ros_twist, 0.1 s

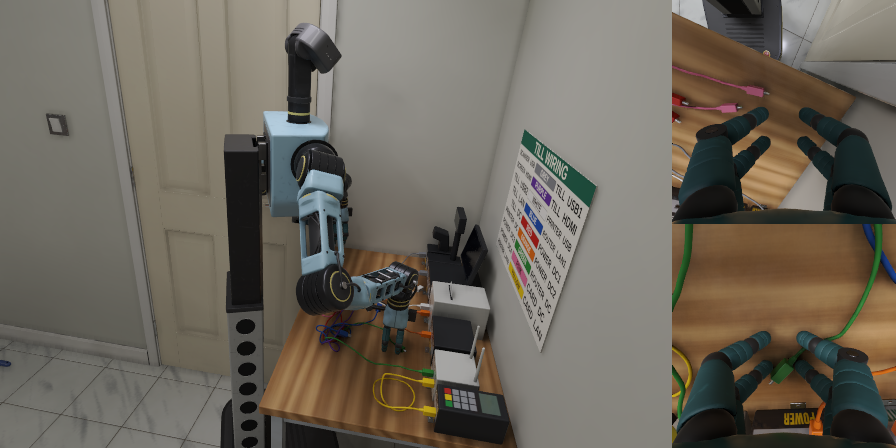R 291 -276 16, 0 0 -100, 43 90 0, 26, tips 19 -21 131, 19 21 131, -19 20 131, -19 -21 131. L 244 233 98, 0 0 -100, 0 100 0, 31, tips 18 23 131, 19 -24 131, -19 -23 131, -19 23 131. Base. Camera -114 -1136 798, 22 88 -41, 97 -22 6

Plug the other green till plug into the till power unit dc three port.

right_twist: {linear: {x: 0.007, y: 0.006, z: 0.079}, angular: {x: 0.00, y: 0.00, z: -0.70}}
right_gripper: {position: 0.026}
right_thumb: {thumb_x: 0.000, thumb_y: 0.000, thumb_z: 0.000}
right_index: {index_x: 0.000, index_y: 0.000, index_z: 0.000}
right_middle: {middle_x: 0.000, middle_y: 0.000, middle_z: 0.000}
right_ring: {ring_x: 0.000, ring_y: 0.000, ring_z: 0.000}
left_twist: {linear: {x: 0.000, y: 0.000, z: 0.000}, angular: {x: 0.00, y: 0.00, z: 0.00}}
left_gripper: {position: 0.030}
left_thumb: {thumb_x: 0.000, thumb_y: 0.000, thumb_z: 0.000}
left_index: {index_x: 0.000, index_y: 0.000, index_z: 0.000}
left_middle: {middle_x: 0.000, middle_y: 0.000, middle_z: 0.000}
left_ring: {ring_x: 0.000, ring_y: 0.000, ring_z: 0.000}
cmd_vel: {linear: {x: 0.000, y: 0.000}, angular: {z: 0.00}}
